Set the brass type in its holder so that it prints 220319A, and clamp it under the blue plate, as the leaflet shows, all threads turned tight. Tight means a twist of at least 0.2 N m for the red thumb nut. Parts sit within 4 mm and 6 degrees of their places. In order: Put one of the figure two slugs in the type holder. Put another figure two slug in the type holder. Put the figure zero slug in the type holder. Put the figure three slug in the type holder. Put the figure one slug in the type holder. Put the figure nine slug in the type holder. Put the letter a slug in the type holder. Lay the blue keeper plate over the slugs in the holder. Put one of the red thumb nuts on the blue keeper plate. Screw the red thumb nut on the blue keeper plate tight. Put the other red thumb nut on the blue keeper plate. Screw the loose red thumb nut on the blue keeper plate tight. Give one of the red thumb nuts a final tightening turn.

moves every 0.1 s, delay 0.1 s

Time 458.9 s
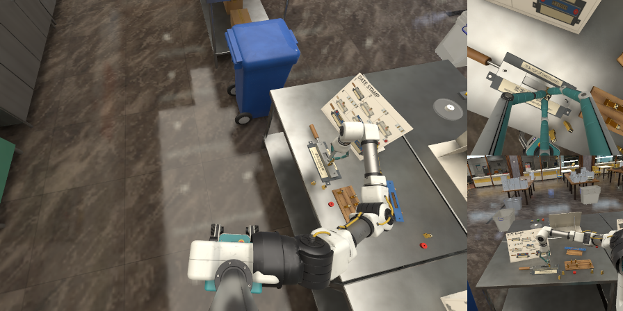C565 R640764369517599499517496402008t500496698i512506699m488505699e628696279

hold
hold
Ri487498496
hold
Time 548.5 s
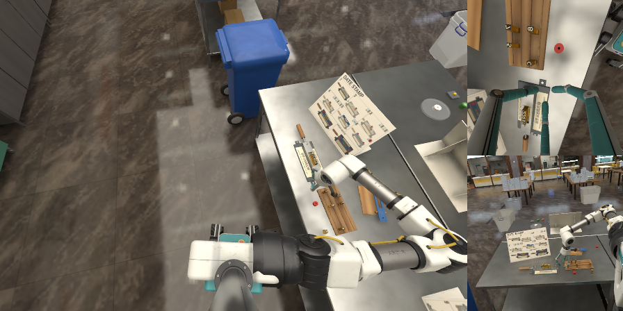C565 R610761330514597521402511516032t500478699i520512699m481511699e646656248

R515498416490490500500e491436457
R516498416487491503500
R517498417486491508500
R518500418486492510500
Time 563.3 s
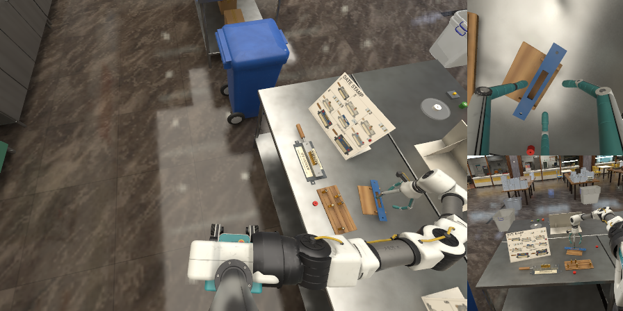C565 R703770313500600500600500494086t500450700i543524699m457524699e644663252

hold
R497504498
R497510498
R496517498500501499500
R497521498
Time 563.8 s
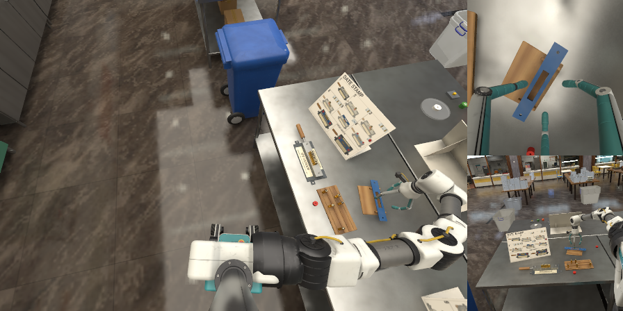C565 R703772313500600500600500494086t500450700i543524699m457524699e644664252

R497519498
R497514498
R498507499
hold
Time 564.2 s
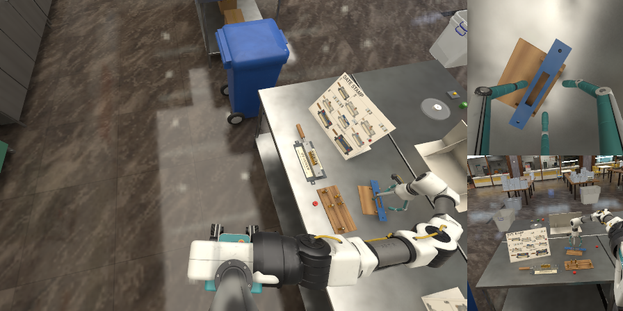C565 R702778313500600500600500493086t500450700i543524699m457524699e643667254

hold
Rt500503500i497499500m503499500
Rt500505500i495498500m504498500
Rt500505500m504498500
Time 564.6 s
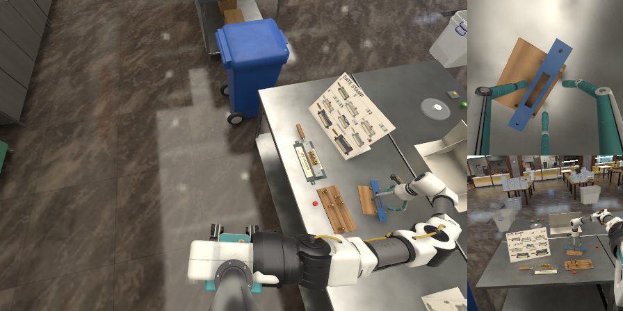C565 R702779313501600500600499493083t500452700i541524699m459524699e643668254

Rt500505500i496497500m504497500
Rt500505500i496497500m504497500
Rt500500499i496497500m504497500
Ri496498500m504498500
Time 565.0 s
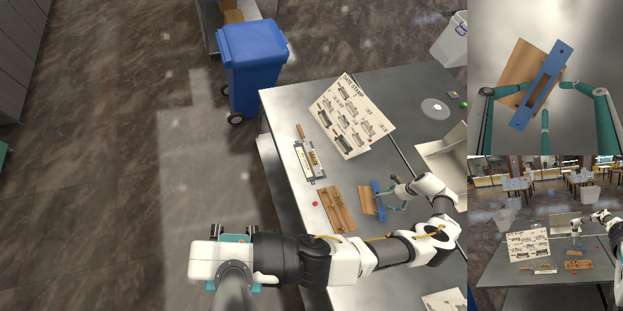C565 R702779313501600500600499493071t500458700i536520699m464521699e643668254

Rt500498500i496498500m504498500
Ri496498500m504498500
Ri496498500m504498500
Ri496498500m504498500
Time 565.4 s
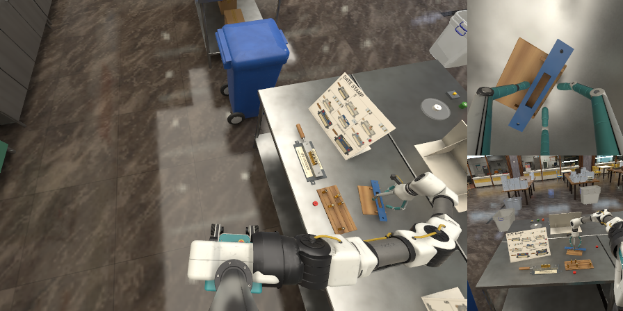C565 R702779313501600500600499493065t500455700i531518699m469518700e643668254

Ri496498500m504498500
Ri496498500m504497500
Ri496498500m504497500
Ri496498500m504498500
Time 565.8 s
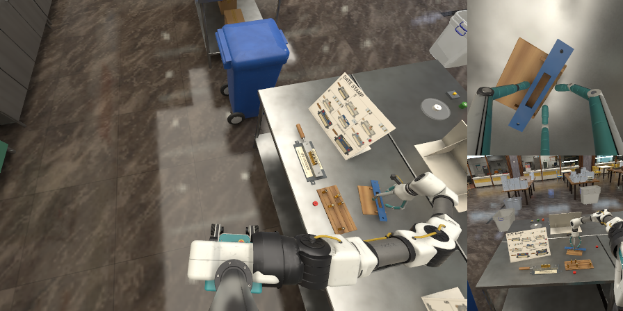C565 R702779313501600500600499493057t500455700i526515699m474515700e643668254

Ri496498500m505498500
Ri496498500m505498500
Ri496498500m504497500
Ri496497500m504497500
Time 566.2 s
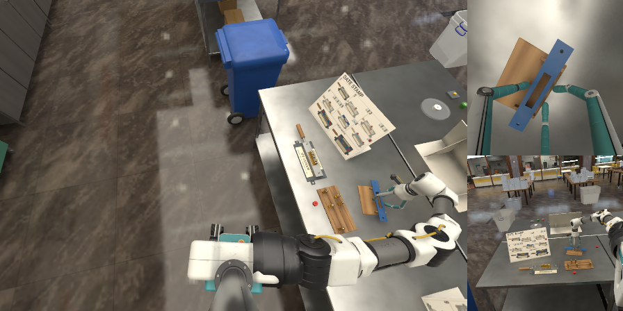C565 R702779313501600500600499493050t500455700i522513699m479513699e643668254

Ri496497500m504497500
Ri496498500m504498500
Ri496498500m504498500
Ri496498500m504498500
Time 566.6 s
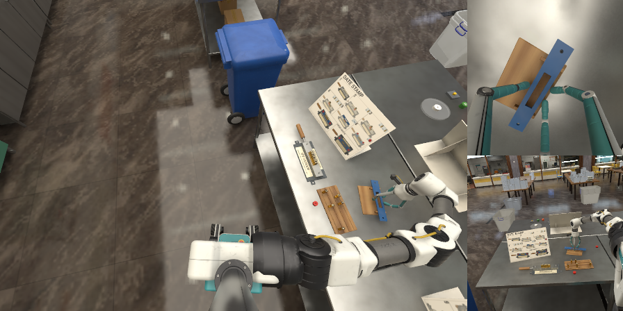C565 R702779313501600500600499493041t500455700i516510699m484509699e643668254

Ri496498500m504498500
Ri496498500m504498500
Ri496498500m504498500
Ri496498500m504497500
